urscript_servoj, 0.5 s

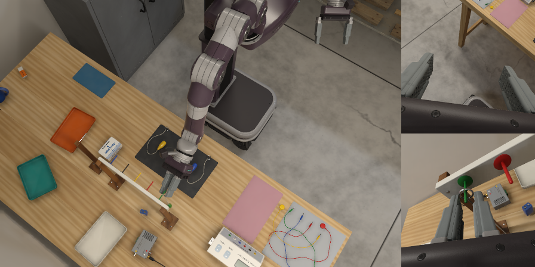R joints 82 62 21 79 -1 -50 -156, 146 -811 281, 13 -92 -38, -93 2 -37, 19. L joints -20 -6 49 127 138 41 8, 335 -19 390, 41 -62 -67, -83 -55 0, 94. Torso joints 932. Base. Camera 394 -935 1554, -20 27 -94, 82 57 -1
servoj([1.4375, 1.0770, 0.3710, 1.3741, -0.0120, -0.8686, -2.7269]) # right
rq_move(203) # right
servoj([-0.3499, -0.0994, 0.8605, 2.2242, 2.4030, 0.7174, 0.1422]) # left
rq_move(0) # left
set_torso([0.932])
set_base([0.000, 0.000, 0.0000])

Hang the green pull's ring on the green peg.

servoj([1.4412, 1.1035, 0.3570, 1.3407, -0.0168, -0.8489, -2.7252]) # right
rq_move(216) # right
